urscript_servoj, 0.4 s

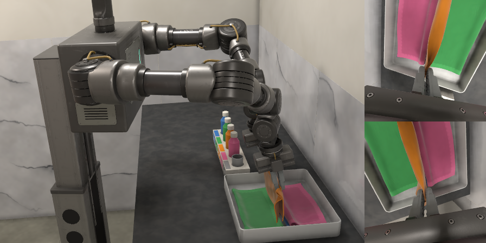R joints 95 17 -121 92 -55 -7 65, 581 -148 150, 21 4 -98, 97 15 21, 6. L joints 94 -2 -119 84 -63 -6 96, 554 25 151, 21 3 -98, -96 -15 -22, 5. Torso joints 842. Base. Camera 433 -1333 855, -11 92 -38, 99 10 -5
servoj([1.6561, 0.2993, -2.1059, 1.6026, -0.9671, -0.1260, 1.1391]) # right
rq_move(240) # right
servoj([1.6399, -0.0430, -2.0752, 1.4689, -1.0957, -0.0995, 1.6784]) # left
rq_move(243) # left
set_torso([0.842])
set_base([0.000, 0.000, 0.0000])

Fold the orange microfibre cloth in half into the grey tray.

servoj([1.5956, 0.3322, -2.1323, 1.6929, -0.8865, -0.3329, 1.1615]) # right
rq_move(239) # right
servoj([1.5961, -0.0762, -2.1376, 1.5368, -1.0700, -0.2778, 1.7877]) # left
rq_move(255) # left
set_torso([0.843])
